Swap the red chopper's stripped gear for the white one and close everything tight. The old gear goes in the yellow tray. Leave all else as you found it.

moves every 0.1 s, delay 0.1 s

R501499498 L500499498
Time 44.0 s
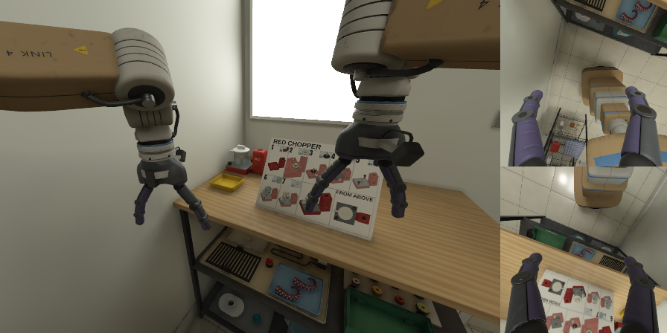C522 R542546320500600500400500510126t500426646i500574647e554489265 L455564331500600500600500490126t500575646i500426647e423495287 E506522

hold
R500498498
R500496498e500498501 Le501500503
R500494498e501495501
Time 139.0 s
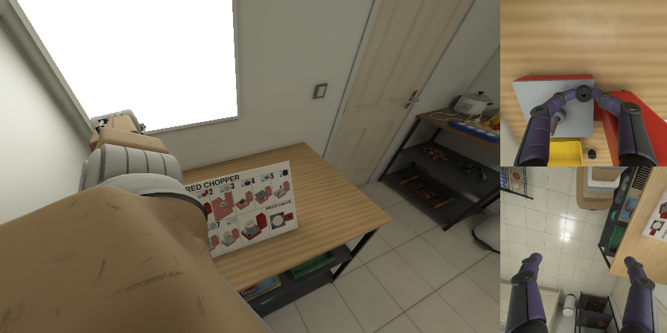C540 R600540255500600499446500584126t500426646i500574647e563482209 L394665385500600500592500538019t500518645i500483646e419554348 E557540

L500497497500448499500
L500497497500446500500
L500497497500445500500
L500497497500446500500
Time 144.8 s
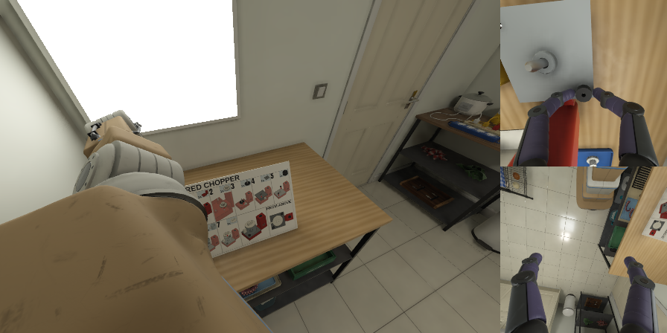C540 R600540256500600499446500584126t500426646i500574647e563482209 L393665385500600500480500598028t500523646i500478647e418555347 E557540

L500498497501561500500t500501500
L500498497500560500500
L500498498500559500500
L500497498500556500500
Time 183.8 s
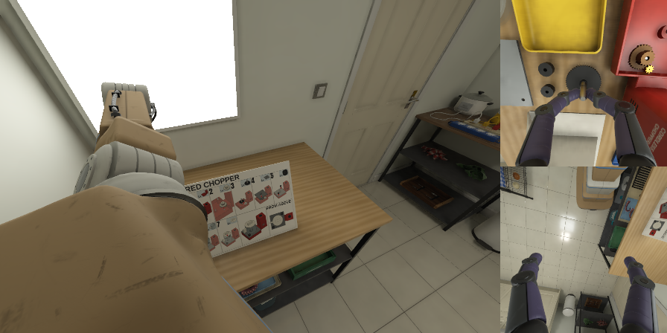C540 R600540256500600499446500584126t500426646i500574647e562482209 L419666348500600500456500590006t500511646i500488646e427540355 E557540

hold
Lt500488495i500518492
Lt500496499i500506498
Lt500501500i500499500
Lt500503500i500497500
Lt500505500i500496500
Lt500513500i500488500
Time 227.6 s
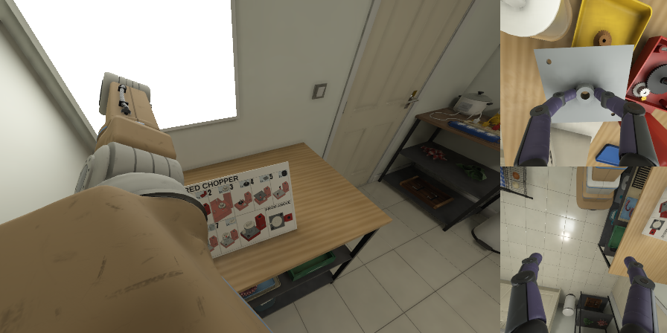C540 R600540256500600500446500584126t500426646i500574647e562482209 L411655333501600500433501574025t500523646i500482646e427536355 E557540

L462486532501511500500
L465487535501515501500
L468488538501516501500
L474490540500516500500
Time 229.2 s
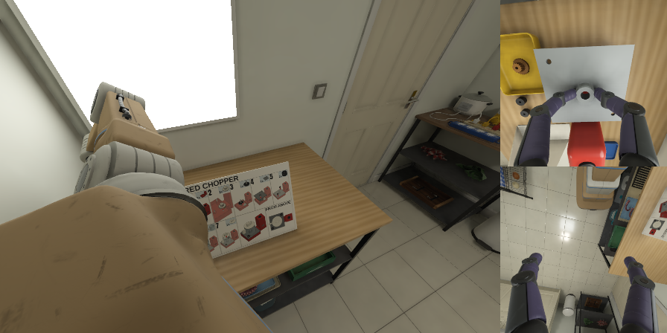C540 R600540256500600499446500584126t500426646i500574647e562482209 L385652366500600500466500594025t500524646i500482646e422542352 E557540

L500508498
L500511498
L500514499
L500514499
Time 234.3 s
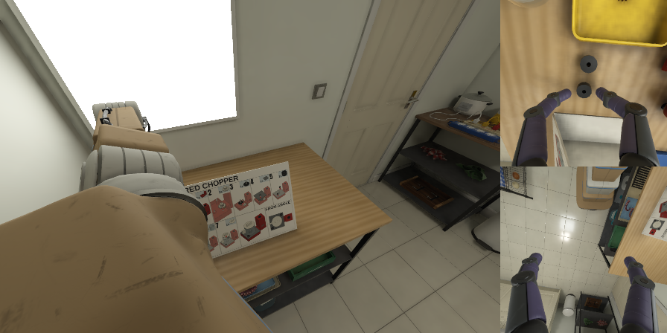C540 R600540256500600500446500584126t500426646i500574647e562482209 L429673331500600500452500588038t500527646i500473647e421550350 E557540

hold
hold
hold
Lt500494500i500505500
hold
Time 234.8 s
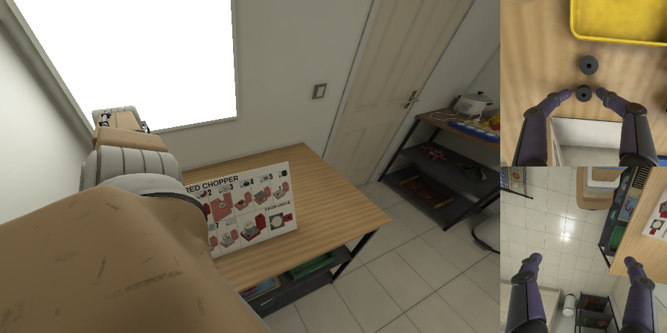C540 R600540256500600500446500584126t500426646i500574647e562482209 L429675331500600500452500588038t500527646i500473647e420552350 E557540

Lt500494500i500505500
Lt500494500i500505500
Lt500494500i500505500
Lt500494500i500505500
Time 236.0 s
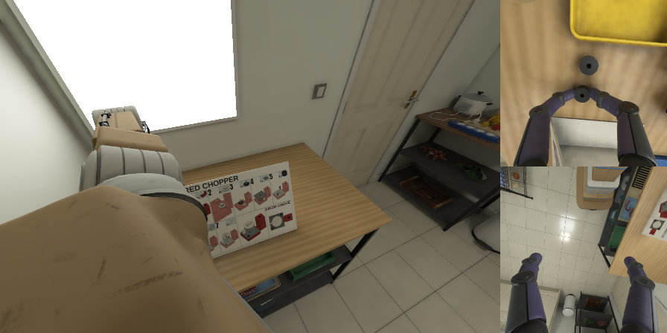C540 R600540256500600499446500584126t500426646i500574647e562482209 L429675331500600500452500588018t500516646i500481646e420552350 E557540

L500493499
L499488500
L493481504500499499500
L486477510500498499500
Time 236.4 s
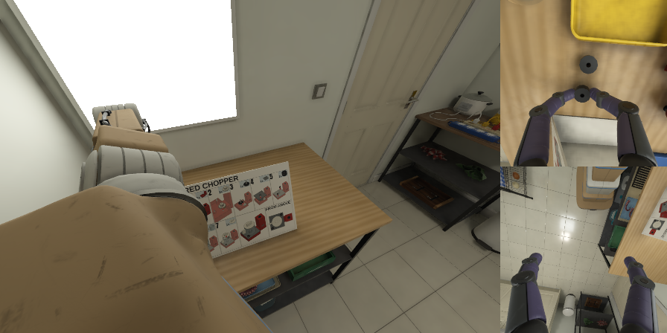C540 R600540256500600499446500584126t500426646i500574647e562482209 L429673332500600500452500588018t500516646i500481646e421550350 E557540

L476478521500497500500
L468482531500496500500
L465484537500496500500
L465485539500496500500
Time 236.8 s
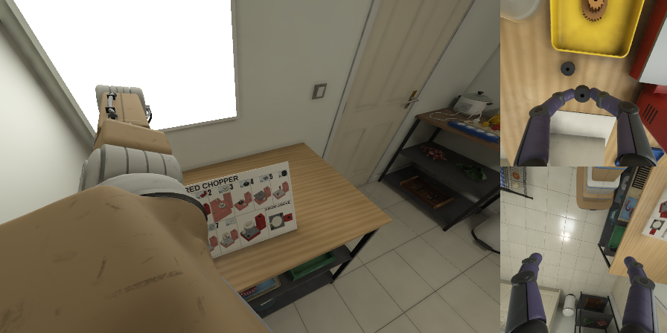C540 R600540256500600500446500584126t500426646i500574647e562482209 L419665340500600500448500586018t500516646i500481646e424540354 E557540

L467486538500497500500
L468486540501498500500
L469485541501498500500
L471486541501498500500
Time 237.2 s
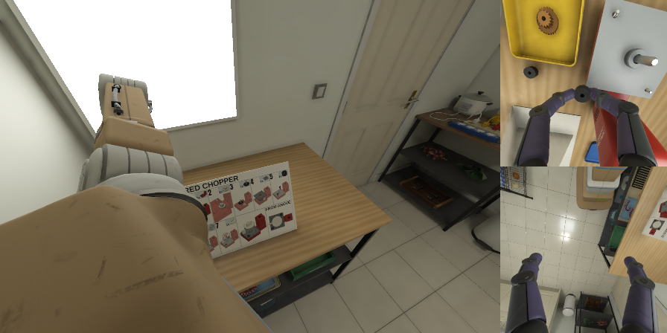C540 R600540256500600500446500584126t500426646i500574647e562482209 L405659357500600500444501583018t500516646i500481646e426537354 E557540

L474487543501497500500
L479488542500496500500
L486489535500495500500
L492492526501495501500
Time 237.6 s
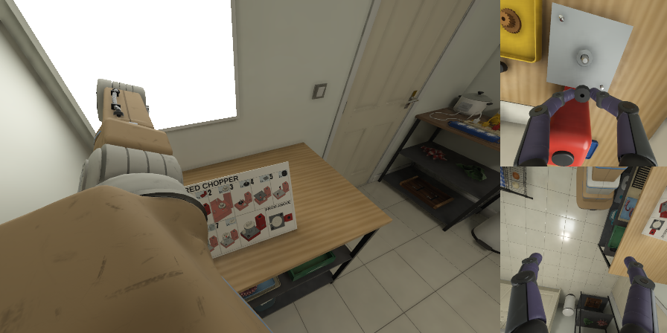C540 R600540256500600500446500584126t500426646i500574647e562482209 L394654376501600499441501581018t500516646i500481646e424540353 E557540

L497495514
L499497505501499500500
hold
hold
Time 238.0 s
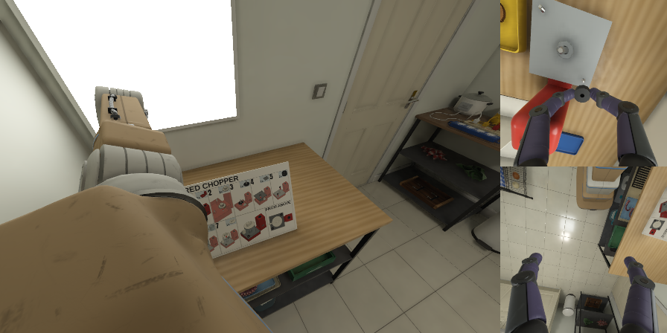C540 R600540255500600499446500584126t500426646i500574647e562482209 L392652383500600500437501578018t500516646i500481646e423542352 E557540

hold
L500499499
L500501501
L500502501
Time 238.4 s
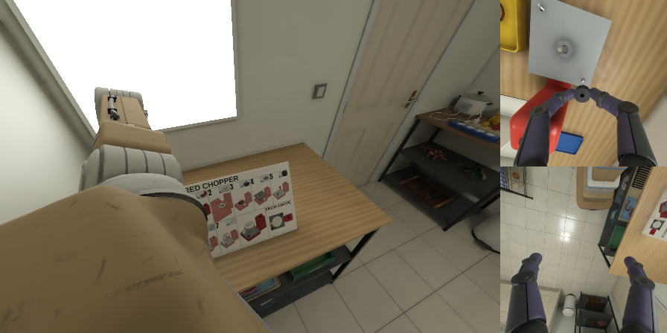C540 R600540255500600500446500584126t500426646i500574647e562482209 L392653384500600500437500578018t500516646i500481646e423542352 E557540

L499503500
L499504498
L500504498
L500503498
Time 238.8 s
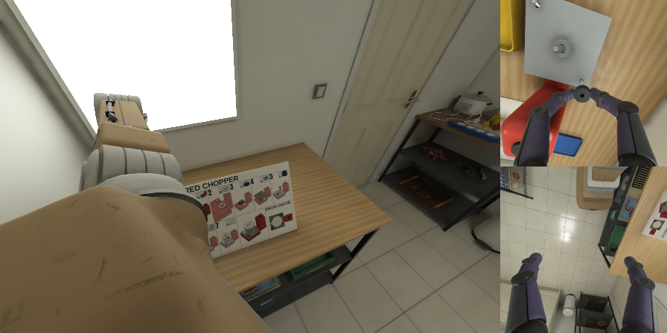C540 R600540255500600499446500584126t500426646i500574647e562482209 L392655384501600500437500578018t500516646i500481646e422545351 E557540

L500503498
L500504498
L500504499
L500503499
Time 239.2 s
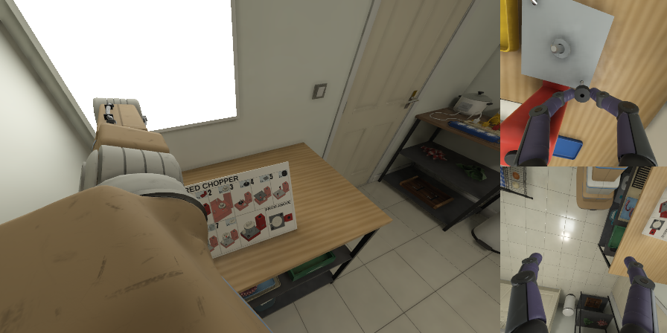C540 R600540255500600500446500584126t500426646i500574647e562482209 L392657384501600500437500578018t500516646i500481646e421547351 E557540

L499503498
L500503498
L500503498
L500504498
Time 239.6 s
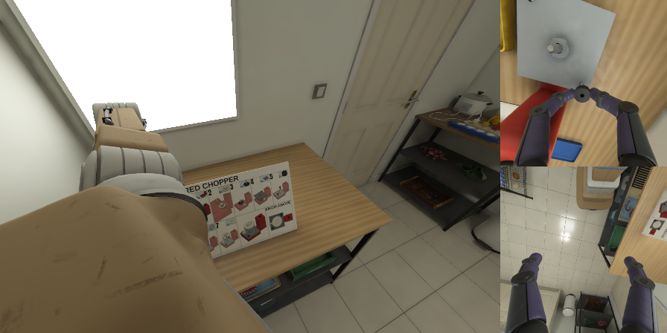C540 R600540255500600499446500584126t500426646i500574647e562482209 L392660385501600500437500578018t500516646i500481646e420549350 E557540

L500504498
L500503498
L500503498
L500504498
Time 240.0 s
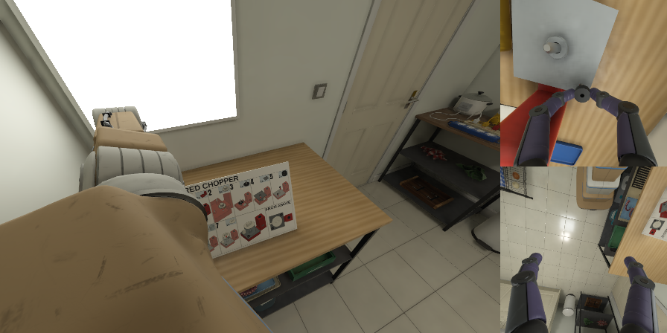C540 R600540255500600500446500584126t500426646i500574647e562482209 L392662385501600500437500578018t500516646i500481646e420551349 E557540

L500504498
L500498498
hold
L499498498
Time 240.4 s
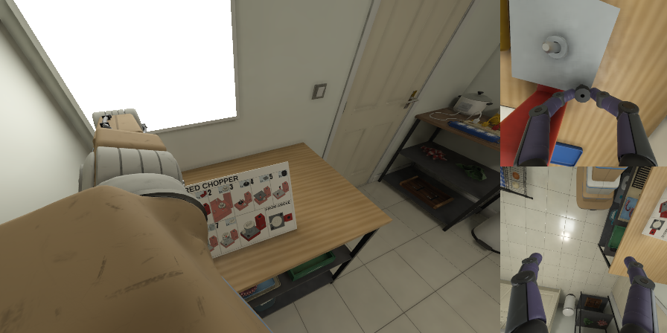C540 R600540256500600500446500584126t500426646i500574647e562482209 L392663385501600500437500578018t500516646i500481646e420553349 E557540

hold
hold
hold
hold
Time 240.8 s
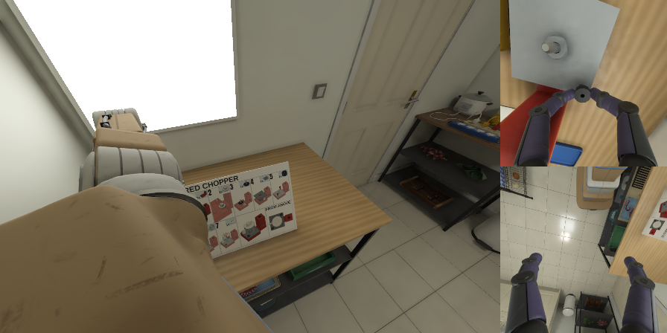C540 R600540256500600499446500584126t500426646i500574647e562482209 L392663385501600500437500578018t500516646i500481646e420553349 E557540

L499498497
hold
L499500497
L500502497
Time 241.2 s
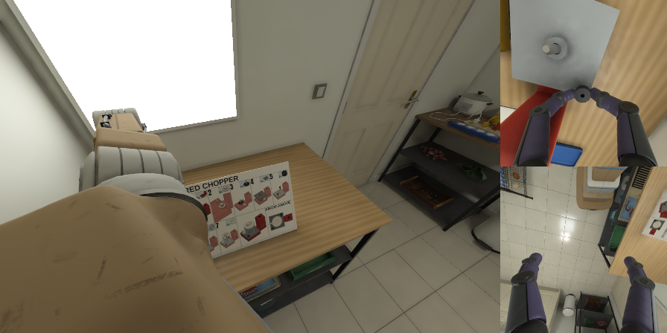C540 R600540256500600499446500584126t500426646i500574647e562482209 L392663384500600500437500578018t500516646i500481646e420552349 E557540

L500504497
L500498498
hold
L499498498
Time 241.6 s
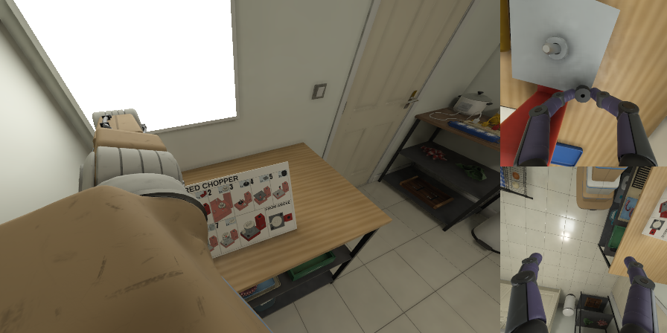C540 R600540256500600500446500584126t500426646i500574647e562482209 L392663385500600500437500578018t500516646i500481646e419553349 E557540

hold
hold
hold
L500499497
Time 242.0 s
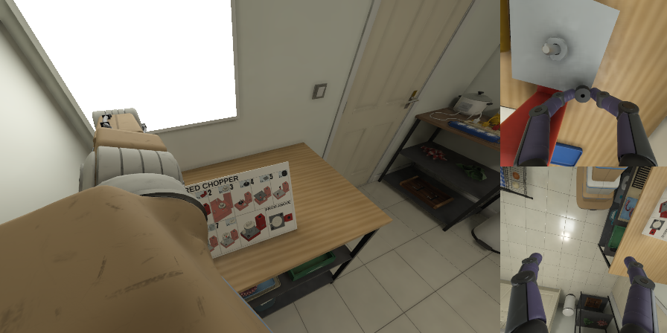C540 R600540256500600499446500584126t500426646i500574647e562482209 L392663384500600500437500578018t500516646i500481646e420553349 E557540

L501499497
L501500497
L501502497
L500502498
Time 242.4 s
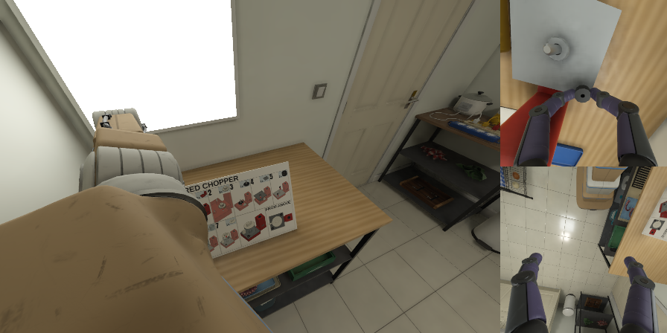C540 R600540256500600500446500584126t500426646i500574647e562482209 L392664384501600500437500578018t500516646i500481646e420553349 E557540

L500502498
L500502498
hold
L500498498
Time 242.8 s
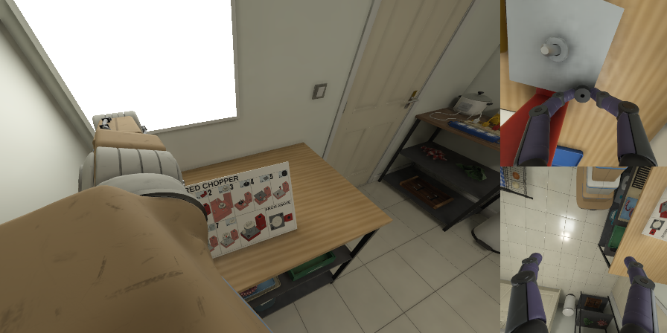C540 R600540256500600500446500584126t500426646i500574647e562482209 L392665384500600500437500578018t500516646i500481646e419554349 E557540

hold
hold
hold
hold
hold
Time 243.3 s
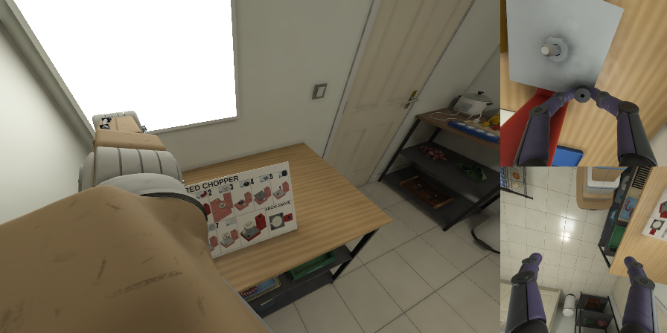C540 R600540256500600499446500584126t500426646i500574647e562482209 L392665384500600500437500578018t500516646i500481646e419554349 E557540

L501498499500521500500
L501498499500543500500
L501498499501552500500
L501498499501554500500
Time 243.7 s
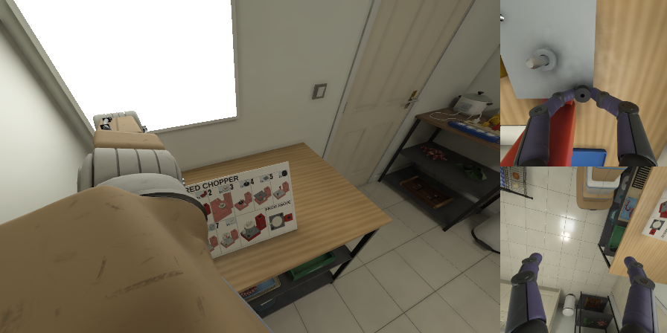C540 R600540256500600500446500584126t500426646i500574647e562482209 L393665384500600500472500596018t500516646i500481646e420554349 E557540

L501498499500554500500
L501499499500553500500
L501499498500553500500
L501498498501554500500
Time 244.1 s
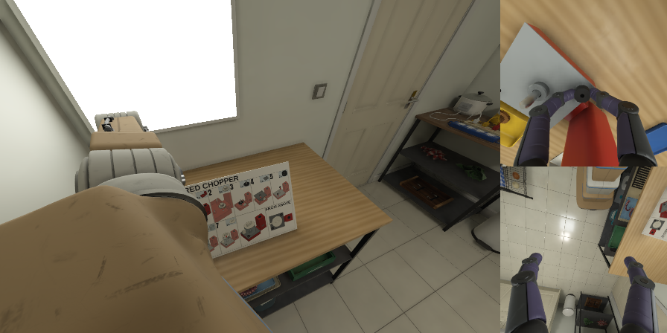C540 R600540256500600500446500584126t500426646i500574647e562482209 L393665384500600500548500588018t500516646i500481646e420554349 E557540

L501498498501554500500
L501499498500550500500
L501499498500532500500
L500498498500512500500
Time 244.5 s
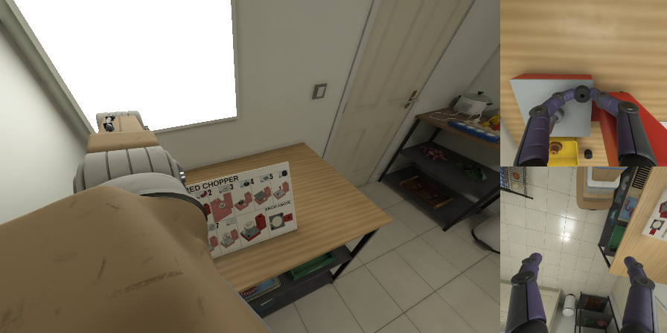C540 R600540256500600499446500584126t500426646i500574647e562482209 L393665384500600500594500534018t500516646i500481646e421554349 E557540

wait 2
Lt500491496i500515495
Lt500497499i500505499
Lt500501500i500499500
Lt500503500i500497500
L499499498t500505500i500495500
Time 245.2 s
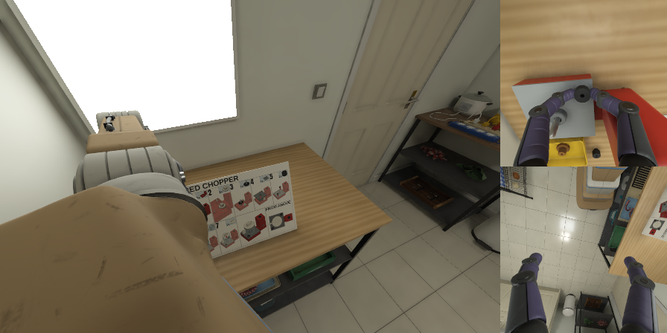C540 R600540256500600499446500584126t500426646i500574647e562482209 L393665384500600500596500529021t500517646i500480647e421554349 E557540

L498498497500498500500t500508500i500495500
L499498497500486500500t500505500i500498500
L499498498500471500500
L499498498500457500500i500501500
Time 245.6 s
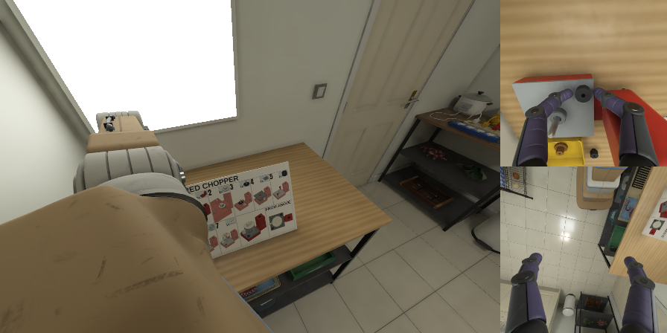C540 R600540256500600499446500584126t500426646i500574647e562482209 L393665384500600500593500537033t500524646i500475647e420554349 E557540

L500498498500445500500
L500498498500440500500
L500498498500439500500
L500498498500441500500
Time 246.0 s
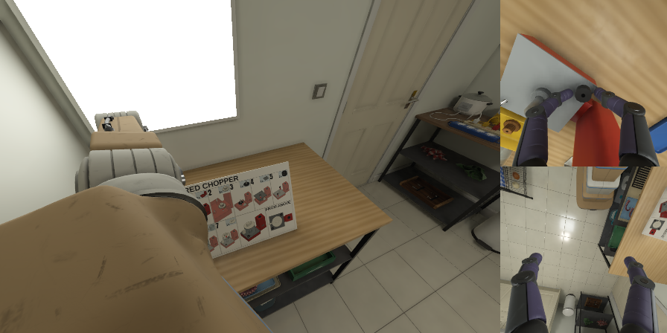C540 R600540256500600500446500584126t500426646i500574647e562482209 L393665384500600500543500590032t500524646i500476647e420554349 E557540

L500498498500440500500
L500498498500439500500
L500498498500443500500
L499498498500464500500
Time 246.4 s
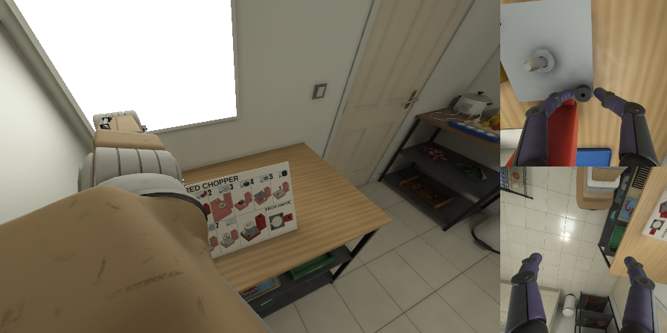C540 R600540256500600499446500584126t500426646i500574647e562482209 L393665384500600500458500591032t500524646i500476646e420554349 E557540

L499498498500487500500
L500497498
hold
hold
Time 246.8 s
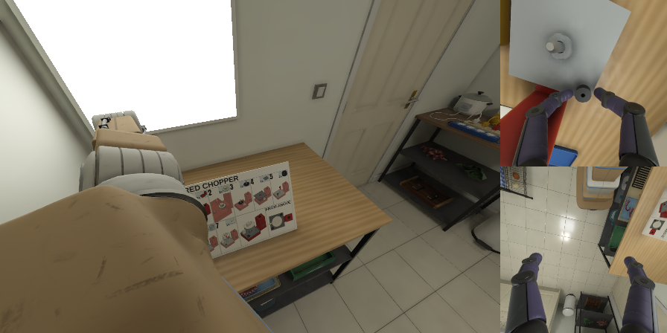C540 R600540256500600499446500584126t500426646i500574647e562482209 L393665384500600500432500573032t500524646i500476646e419554348 E557540

hold
hold
L500498497
hold
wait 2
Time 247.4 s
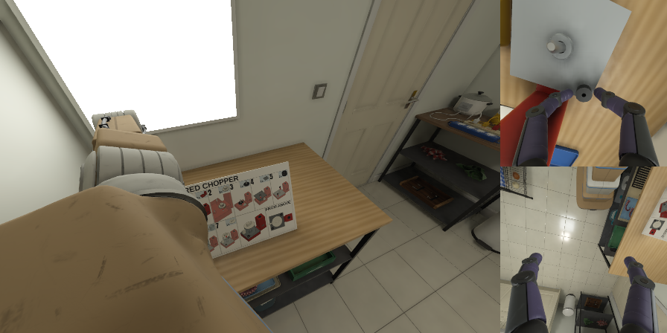C540 R600540256500600499446500584126t500426646i500574647e562482209 L393665383500600500432500573032t500524646i500476646e419554349 E557540

Lt500495500i500505500
hold
Lt500495500i500505500
Lt500499500i500505500
Li500505500
Lt500495498i500506498
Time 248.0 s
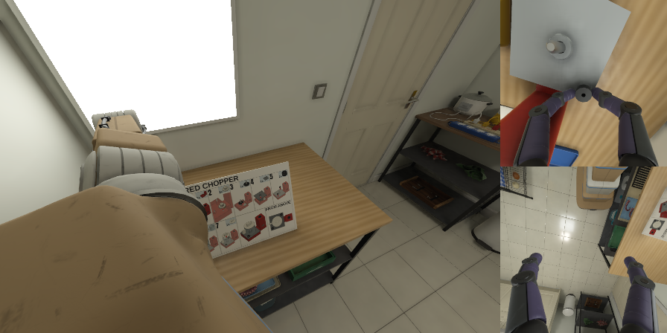C540 R600540256500600499446500584126t500426646i500574647e562482209 L393665383500600500432500573023t500521646i500481647e419554349 E557540

Lt500489496i500513495
L500498498t500485494i500518492
L500498498500512500500t500486495
L500497498500533500500t500486495i500518493
L500497498501549500500
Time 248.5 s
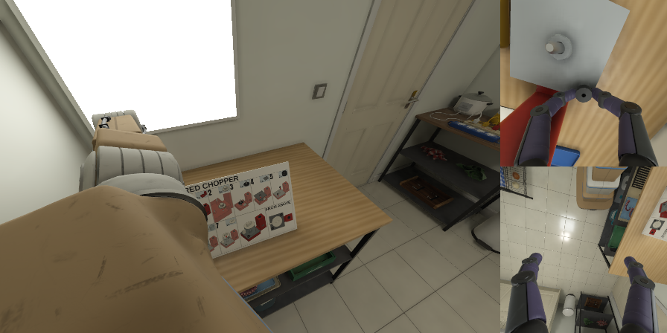C540 R600540256500600499446500584126t500426646i500574647e562482209 L393665383500600500437500578019t500519645i500482646e420554348 E557540

L500497498501555500500
L500497498500555500500
L500498498500555500500
L500498498501556500500
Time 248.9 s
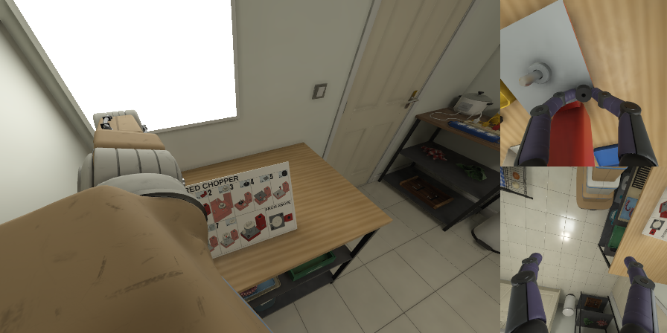C540 R600540255500600499446500584126t500426646i500574647e563482209 L393665383500600500507500600019t500518646i500482646e420554349 E557540

L500497497501555500500
L500498498500556500500
L500498498500555500500
L500497498500543500500
